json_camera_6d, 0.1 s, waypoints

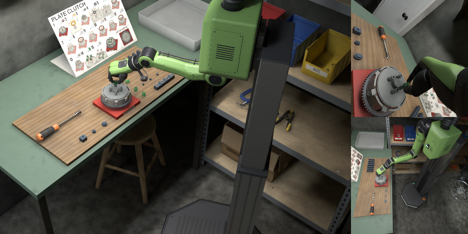R -258 -155 2095, -23 45 86, -97 -15 -18, 4, tips 16 33 125, 16 60 126, 7 44 68, -10 41 60. Base. Camera 2317, 4 -73 -69
{"arm": {"position": [-0.258, -0.155, 2.095], "rotation": [-0.049, 0.882, -0.468, -0.972, -0.149, -0.180], "gripper": 0.004, "thumb": [0.016, 0.033, 0.125], "index": [0.016, 0.060, 0.126], "middle": [0.007, 0.044, 0.068], "ring": [-0.010, 0.041, 0.060]}, "base": [0.000, 0.000, 0.000]}

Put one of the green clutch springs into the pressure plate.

{"arm": {"position": [-0.259, -0.155, 2.095], "rotation": [-0.011, 0.889, -0.459, -0.984, -0.090, -0.151], "gripper": 0.000, "thumb": [0.017, 0.039, 0.123], "index": [0.016, 0.055, 0.124], "middle": [0.007, 0.044, 0.069], "ring": [-0.010, 0.041, 0.060]}, "base": [0.000, 0.000, 0.000]}
